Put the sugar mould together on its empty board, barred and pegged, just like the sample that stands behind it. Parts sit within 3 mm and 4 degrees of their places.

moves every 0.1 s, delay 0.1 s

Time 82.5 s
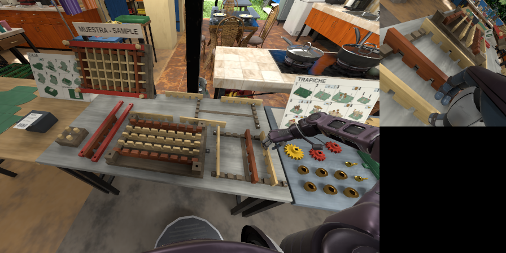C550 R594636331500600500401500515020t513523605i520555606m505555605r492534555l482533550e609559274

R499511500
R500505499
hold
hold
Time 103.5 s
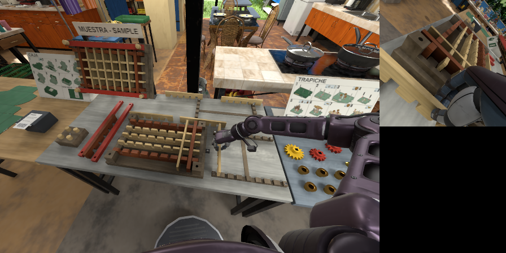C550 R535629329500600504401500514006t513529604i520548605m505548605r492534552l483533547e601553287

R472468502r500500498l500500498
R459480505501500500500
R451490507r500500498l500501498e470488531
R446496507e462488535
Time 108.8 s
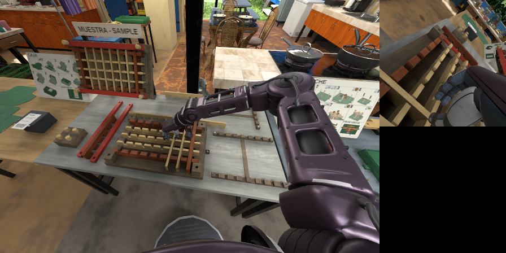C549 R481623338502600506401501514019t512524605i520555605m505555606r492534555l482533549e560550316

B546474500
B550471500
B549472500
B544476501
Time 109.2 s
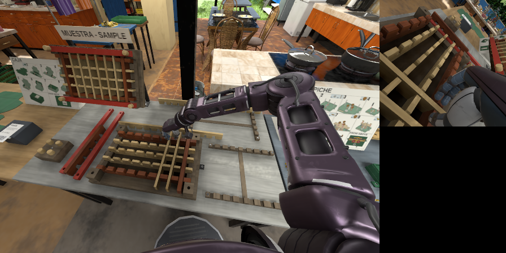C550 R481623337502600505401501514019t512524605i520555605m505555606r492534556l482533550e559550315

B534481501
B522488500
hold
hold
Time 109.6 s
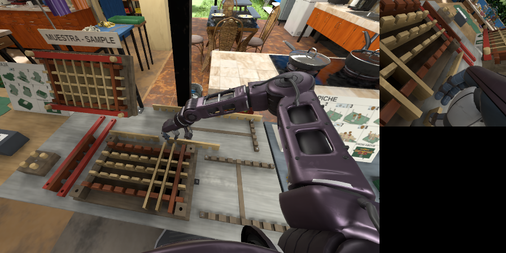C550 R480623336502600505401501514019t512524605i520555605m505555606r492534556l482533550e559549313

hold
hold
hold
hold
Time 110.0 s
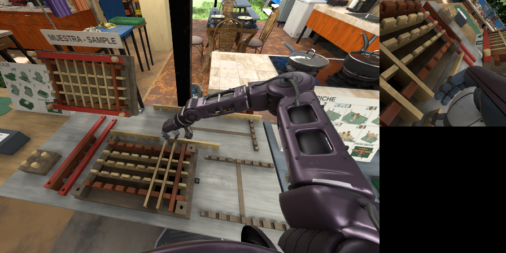C550 R481623337502600506401501514019t512524605i520555605m505555606r492534556l482533550e560550315

hold
hold
R508499504500505500500
R519500511500510500500
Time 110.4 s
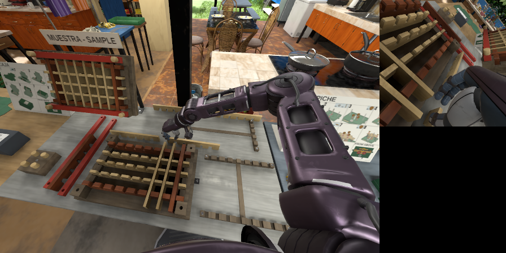C550 R481623337502600505401501514019t512524605i520555605m505555606r492534556l482533550e560550315

R529500518500514501500
R534500521500517501500
R536500523500519500500
R536500523500520500500e521498491
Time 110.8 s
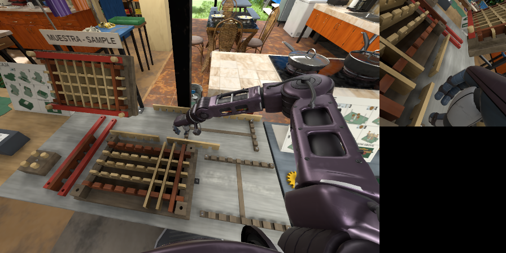C550 R495624346502600504408500539019t512524605i520555605m505555606r492534556l482533550e570549312

R537500523500520500500e521498490
R537500523500519501500e520500490
R537500523500519501500
R537500523500520500500
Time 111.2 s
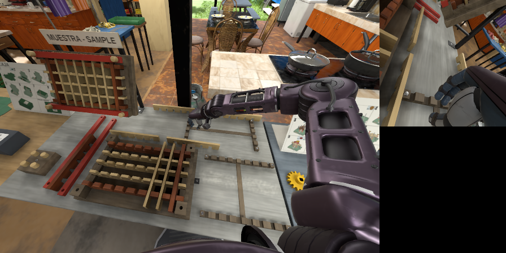C550 R509624355502600503420499560019t512524605i520555605m505555606r492534556l482533550e576549309

R537500523500520500500
R536500523500519500500
R536500523500519500500
R537500524500520500500e507501495
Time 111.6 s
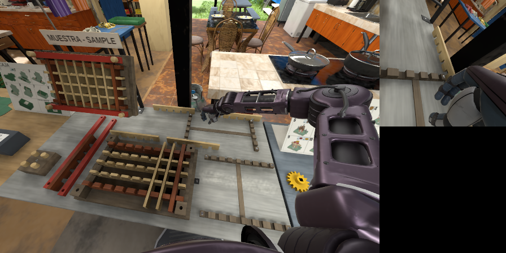C550 R525624365502600502440499580019t512524605i520555605m505555606r492534556l482533550e582551305

R536500523500520501500e504499497
R537499523500519500500
R537499523500519500500
R537499523500519500500
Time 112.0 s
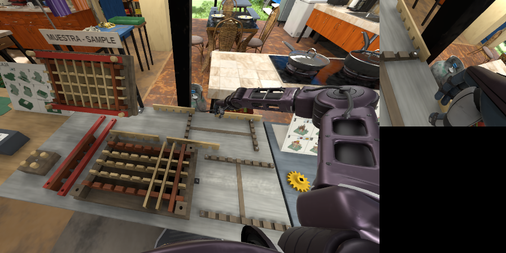C550 R540624375501600501465500594019t512524605i520555605m505555606r492534556l482533550e584551304

R536500523500520500500
R536500523500520500500
R536500523500519500500
R535501522501518500500
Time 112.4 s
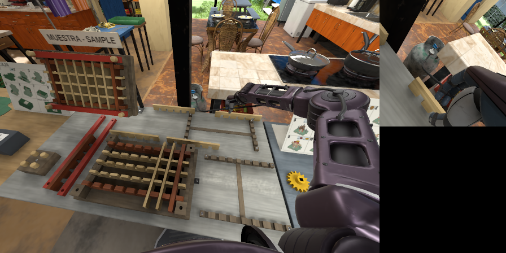C550 R556624385500600500493500600019t512524605i520555605m505555606r492534556l482533550e583553305

R529507518501516500500
R522513514501513500500
R512521508500508500500e484516507
R506524504e485517506
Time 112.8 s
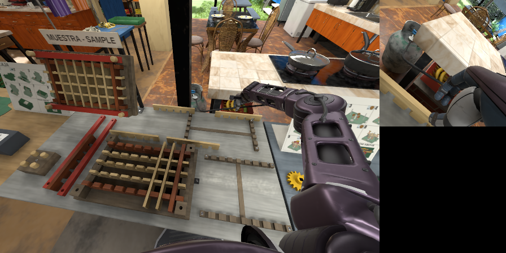C550 R567628392500600500514500599019t512524605i520555605m505556606r492534556l482533550e578559307

R502516501
R500506499
hold
hold
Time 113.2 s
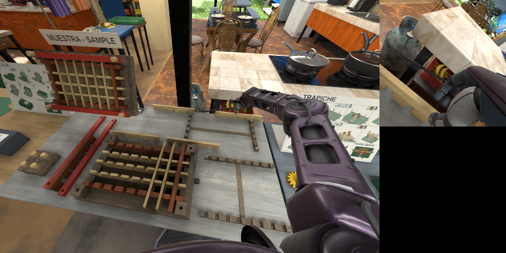C550 R569635393500600500515500599019t512524605i520555605m505555606r492534556l482533550e574564309

hold
hold
hold
R498498499
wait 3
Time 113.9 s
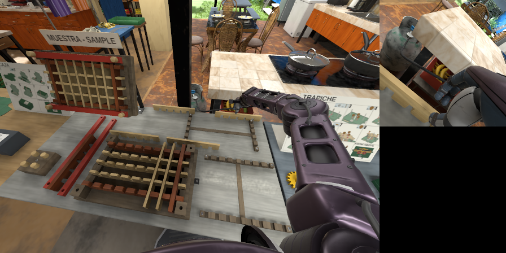C550 R568634393500600500515500599019t512524605i520555605m505555606r492534556l482533550e574563309

R499508499
R500516499
R500517499
R500511499
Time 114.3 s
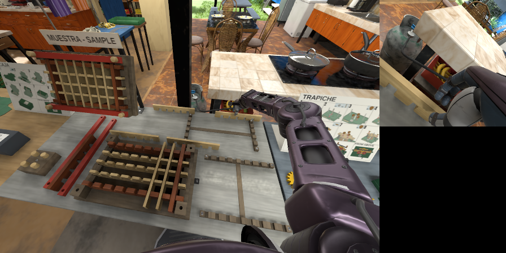C550 R568639393500600500515500599019t512524605i520555605m505555606r492534556l482533550e572567309

R499505499501499499500
hold
hold
hold
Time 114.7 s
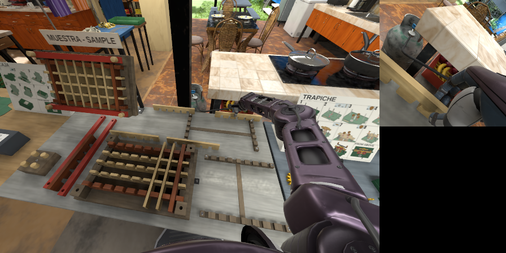C550 R568641393500600500514500599019t512524605i520555605m505555606r492534556l482533550e571569309

Rt500505500i500496500m500494499
hold
Rt500505500i500496500m500494500
Rt500505500i500495500m500495500
Rt500505500i500495500m500495500
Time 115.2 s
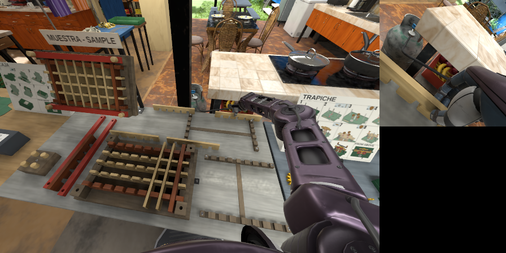C550 R568641394500600500514499599009t513529605i520550605m505549606r492534556l482533550e571569309

Rt500500499i500495500m500500499
Rt500504499i500499500m500498499
Rt501509497i499498499m500496498r500500499l501500499
Rt501514496i499496498m499494498r500500497l501500498
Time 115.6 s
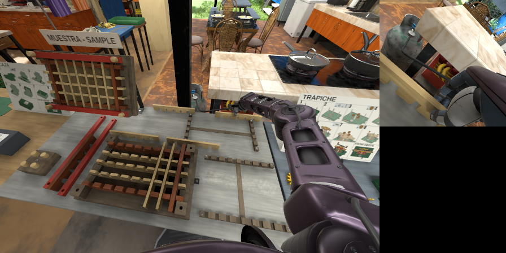C550 R568641394500600500514499599007t513529605i520549606m506548605r492534555l482533550e571569309

Rt501512496
R499492498i499495498l501500498
R499480498500500499500m500494497r500500498l500500498
R499467499500500498500r500500498
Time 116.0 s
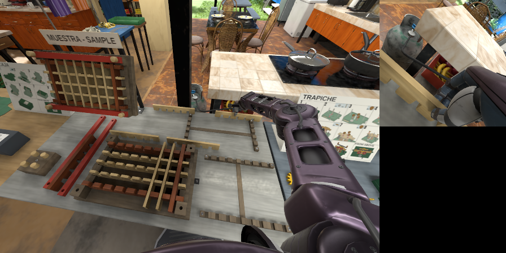C550 R568638393501600500514499599006t513530604i520549605m505548606r492534553l483533547e573566309

R499457499499501497500
R494456495499499496500r500500498l500501498e512469497
R486461488499495496500e515468494
R476470480500491498500e517472490
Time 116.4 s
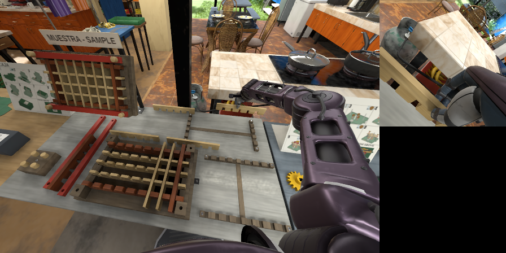C550 R567623392505600500513499599006t513530604i520548605m505548605r492534551l482533545e577557308

R466482472500487499500r500500498l500501498e517480489
R459492466499484500500e515488490
R456497464499483500500e512491491
R455499463499483500500r499501499l500501499e509495493
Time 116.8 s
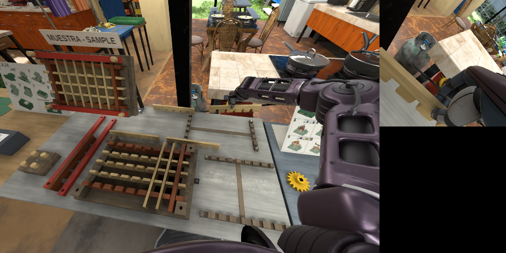C550 R551616379507600501491499600006t513530604i520548605m505548605r492534548l482534543e585547303

R455500463499482500500e506496495
R455500463499482501500e502495498
R455500463500483501500
R454500463500483500500r500501499
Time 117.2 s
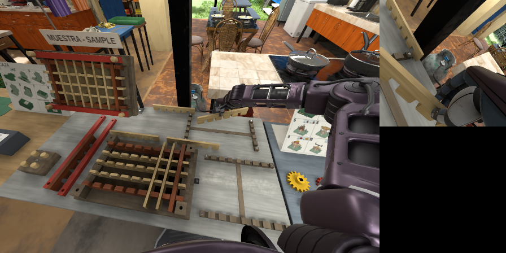C550 R535616367506600502470500595006t513530604i520548605m505548605r491535548l482535543e586545302

R455500464499483500500
R456500464499482500500
R456500464499482500500e488499508
R456500463499483500500e484498510
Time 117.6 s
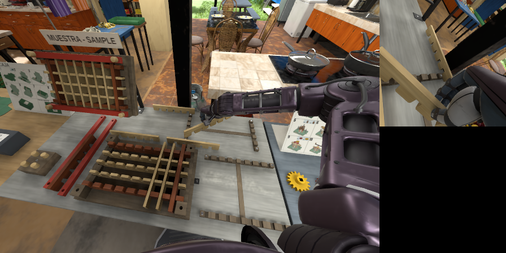C550 R517616352506600504447500585006t513530604i520548605m505548605r491536547l482535543e584546304

R456500464500483501500e481499511
R456500463500483501500
R456500464500483500500
R456499464500483500500
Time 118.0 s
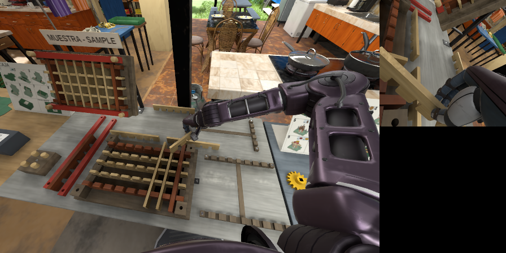C550 R499617337505600505428500570006t513530604i520548605m505548605r491536547l482535543e576545308

R456499464499483500500
R457500465499483500500e467500512
R456500464500483500500e463498512
R456499464500483501500e462498510
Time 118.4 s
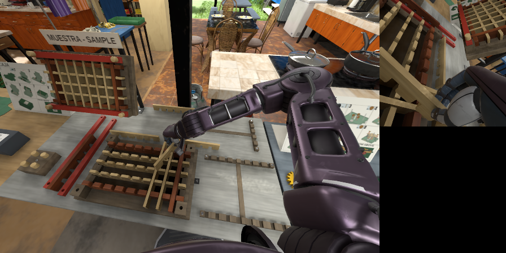C550 R479617321504600506412500548006t513530604i520548605m505548605r491536547l482535543e560546315

R456499464500483501500
R456500464500483500500
R456500464500483500500
R463504469500486500500
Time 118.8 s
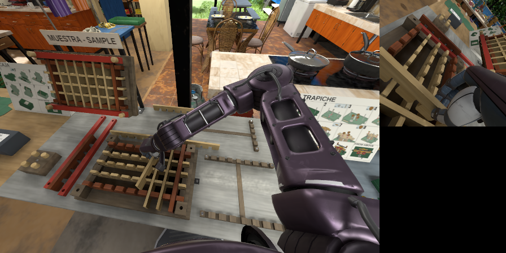C550 R461617306502600506403500525006t513530604i520548605m505548605r491536547l482535543e542546318

R474511478500490500500
R485512487500494500500
hold
R499501499500499501500
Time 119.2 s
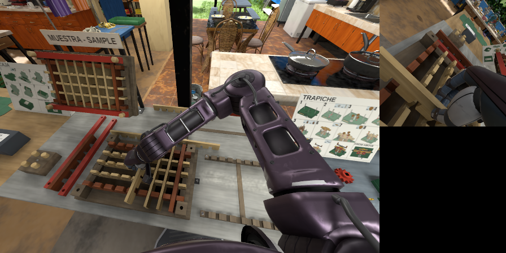C550 R454621300502600506401501515006t513530604i520548605m505548605r491536547l482535543e534550318

hold
hold
hold
hold
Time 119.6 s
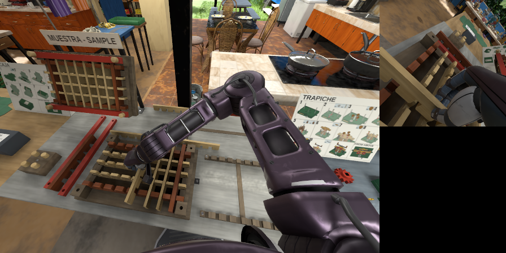C550 R454621300501600506401500514006t513530604i520548605m505548605r491536547l482535543e534550318

Rt501510497m499493497r500501500
R500500499
hold
hold
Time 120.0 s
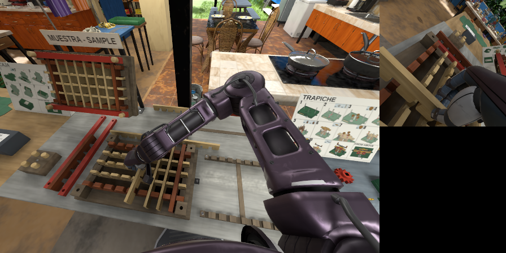C550 R454621300501600506401500514006t513530605i520548605m505548605r491536547l482535543e534550318

hold
R500504499502498500500
R500508499503496500500
R500512498503497500500
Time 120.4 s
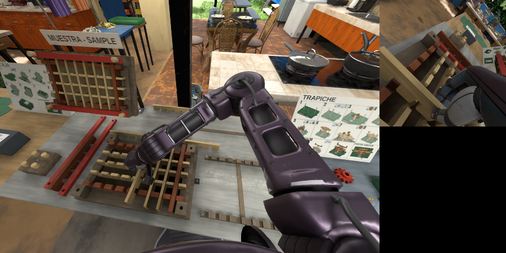C550 R454623300500600508401499512006t513530605i520548605m505548605r491536547l482535543e534552318

R500515498e496510501
R499515498502500499500e497511500
R499513499e498509500
R500507499501500500500
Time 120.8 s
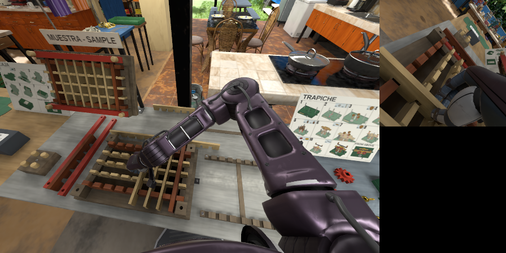C550 R454627300501599511401500511006t512530605i520548605m505548605r491536547l482535543e533554317

hold
hold
hold
R499503500499500499500
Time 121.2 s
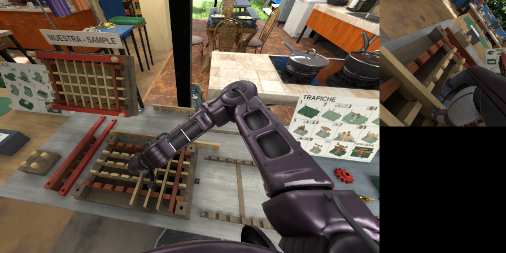C550 R454629300501599511401500511006t513530605i520548605m505548605r491536547l482535543e533557317

R498508501497500498500
R499511501496499498500
R500511501
R500508500499500500500
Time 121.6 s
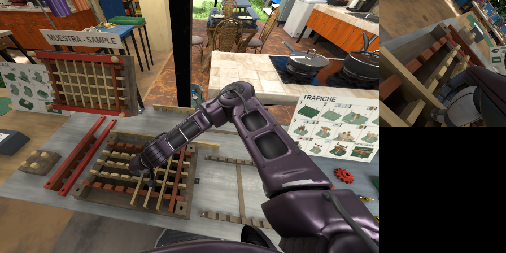C550 R454633301503600507401502510006t513530605i520548605m505548605r491536547l482535543e532557317

Rt500511497
hold
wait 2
Rt500505498i500498499m500497498
R499501499t500500499i500499500m500499500
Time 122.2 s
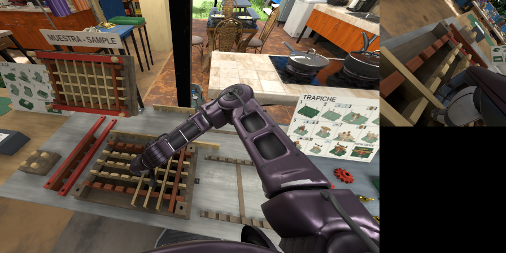C550 R454634301503600506401502510006t512530605i520548605m505548605r491536547l482535543e532559317

Rt500498500i500502500m500502500
R500497499t500496500i500504500m500504500
R500486499t500494500i500507500m500508500r500500501l500500501
R501474501500501500500t500495500m500506500r500500503l501497503
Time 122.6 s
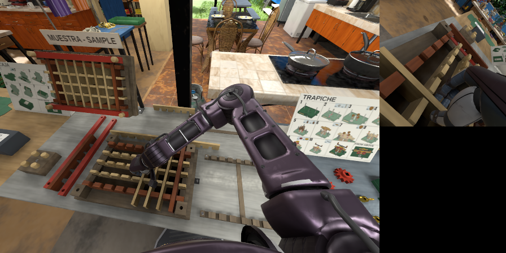C550 R454632301503600507401502510014t512525605i520552605m505552605r491536547l482535543e532557317

R505474505500506500500t500498500i500503500r500499504l500499504
R510481510499512501500r500498506l500499505
R515490514499516501500l500500504e519498501
R518496517500519501500l501499503e519502501
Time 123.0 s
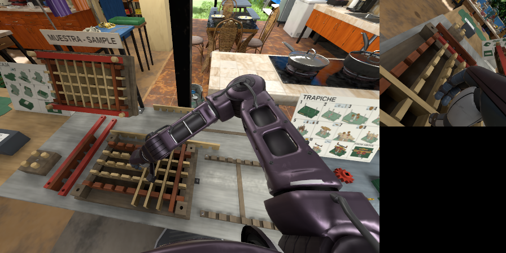C550 R458624305502600505403501525019t512523605i520555605m505555605r492534553l482533548e538552318

R519500518500520500500r500500502e519506500
R519501518500520500500
R518501518500520501500m501500500r500500501l500500501
R518500517500520501500
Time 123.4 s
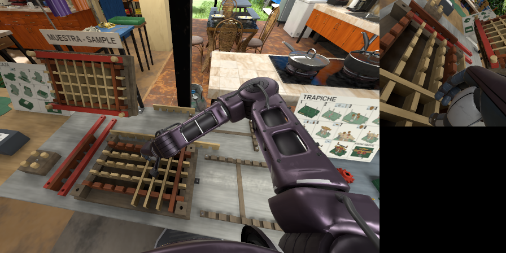C550 R465624312503600504412500548019t512523605i520555605m505555605r492534555l482533549e544554318

R518500517500520500500
R518500518500520500500
R518501517500519501500e511503498
R519501517500519501500
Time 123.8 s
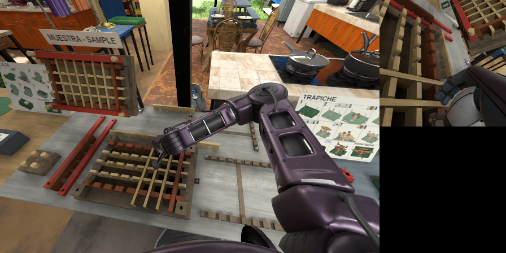C550 R473624319503600503430500571019t512523605i520555605m506555605r492534555l482533550e550557317

R518500517500519500500
R518500518500520500500
R518501518500520500500e506499499
R518501517500520501500e502490500
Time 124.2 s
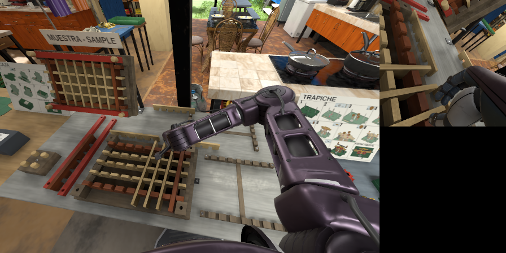C550 R481624327502600502452500588019t512523605i520555605m506555605r492534555l482533550e555559316

R518500517500520501500e498482501
R518500517500520500500e498484501
R518500518500520500500
R518500517500520500500
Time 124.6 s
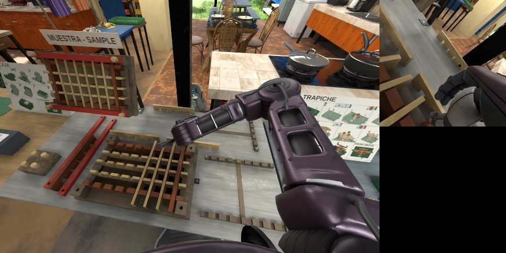C550 R489625334501600501480500598019t512523605i520555605m506555605r492534555l482533550e556554316

R517501516500520501500
R516502515500519501500
R513507513500516500500
R511513511500513500500
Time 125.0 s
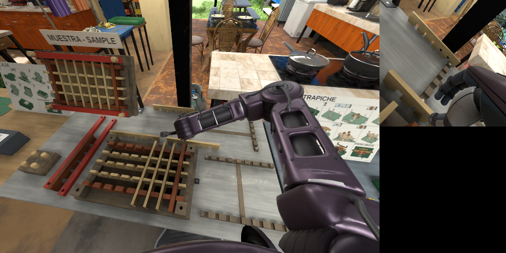C550 R497626342500600500510500599019t512523605i520555605m506555605r492534555l482533550e558556316

R507521507500508500500
R504524504e477480506
R502516501e477474506
R501503501e489487501
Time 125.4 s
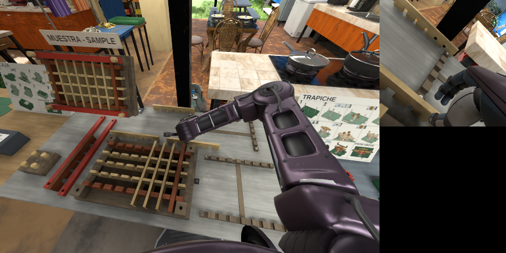C550 R499634344500600500517500599019t512523605i520555605m506555605r492534555l482533550e554556316

Re500500500
hold
hold
R498508500
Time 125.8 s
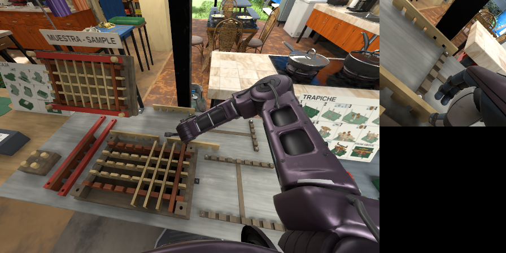C550 R499634345500600500517500599019t512523605i520555605m506555605r492534555l482533550e552552317

R498516501
R499516500
R500511499
hold
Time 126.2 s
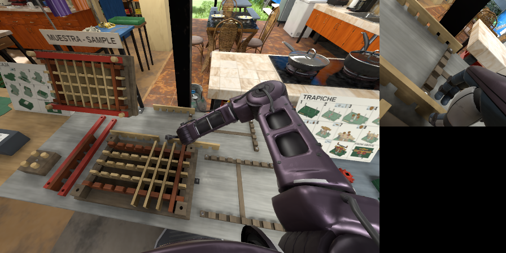C550 R499640345500600500517500599019t512523605i520555605m506555605r492534555l482533550e551556317

R499501499
hold
R499500499
hold
Rt500506500i500496500m500495500
hold
Rt500506500i500495500m500495500
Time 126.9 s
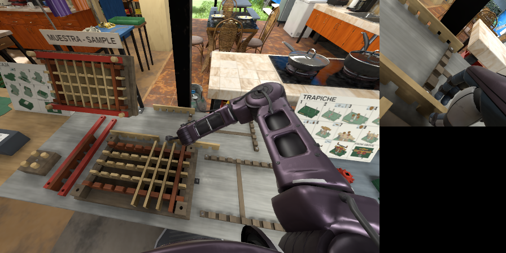C550 R499641345500600500517500599018t512524605i520554605m506555605r492534555l482533550e551557317

Rt500506500i500495500m500494500
Rt500505500i500495500m500495500
Rt500501500i500495500m500499500
Rt501506498i499499499m499498498
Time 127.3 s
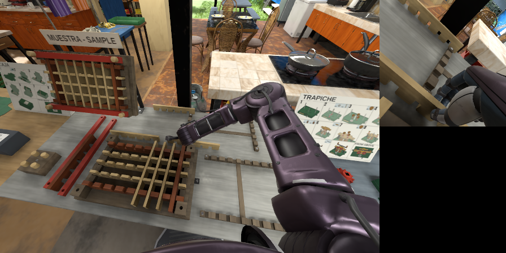C550 R499641345500600500517500599007t512529605i520549606m506549606r492534555l482533550e551557317

Rt501511496i499498498m499496497r500500498l500500498
Rt502514495i499496498m499494497l501500498
Rt501512496r500500498
R499492499500500499500i499494498r500500498l501501498
